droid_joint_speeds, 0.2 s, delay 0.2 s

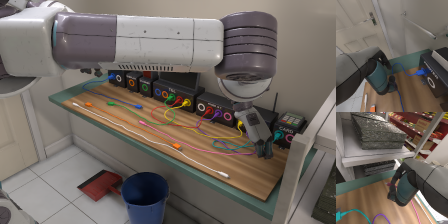R joints 101 56 -126 90 -109 90 -2, 609 -564 80, 19 -18 -96, -69 -72 0, 0, tips 25 43 133, 28 67 135, 9 56 78. L joints 102 47 -124 108 -124 93 -8, 630 353 112, 27 5 -96, 12 -99 -2, 13, tips 24 -35 133, 26 -82 135, 9 -54 93. Torso joints 557. Base. Camera -223 -839 730, 66 55 -51, 64 -77 0

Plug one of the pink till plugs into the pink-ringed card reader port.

[0.03, 0.13, 0.00, -0.01, -0.23, -0.43, -0.68, 1.00, 0.000, 0.000, 0.000, 0.000, 0.000, 0.000, 0.000, 0.000, 0.000, 0.00, 0.00, 0.00, -0.01, 0.00, -0.01, 0.00, 0.89, 0.000, 0.000, 0.000, 0.000, 0.000, 0.000, 0.000, 0.000, 0.000, 0.001, 0.000, 0.000, 0.00]
